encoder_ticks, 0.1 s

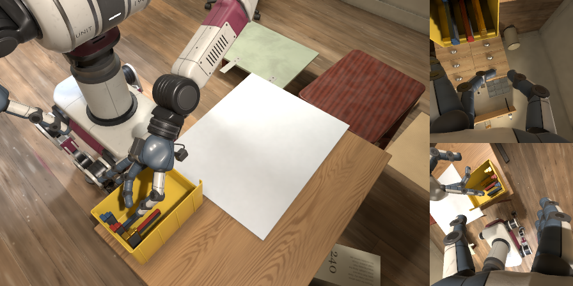R joints 170 94 68 142 108 100 -11, 400 -343 1010, 31 10 -95, -41 -88 -23, 126, tips 0 -75 145, 23 74 147, 0 74 147, -23 74 147. L joints 121 -1 69 88 80 17 95, 585 -267 900, 20 -78 -59, 95 1 31, 20, tips 0 20 145, 23 -102 130, 0 -18 147, -23 -102 130. Torso joints 107. Camera 881 -363 1485, -38 43 -82, 76 66 0
3988,3116,2817,3669,3278,3180,1923,126,0,-75,145,23,74,147,0,74,147,-23,74,147,3429,2040,2829,3045,2958,2245,3126,20,0,20,145,23,-102,130,0,-18,147,-23,-102,130,107

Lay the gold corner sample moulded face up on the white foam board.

3989,3116,2818,3669,3279,3181,1923,126,0,-75,145,23,74,147,0,74,147,-23,74,147,3329,2020,2946,2965,3006,2398,3003,20,0,20,145,23,-103,129,0,-18,146,-23,-103,129,107
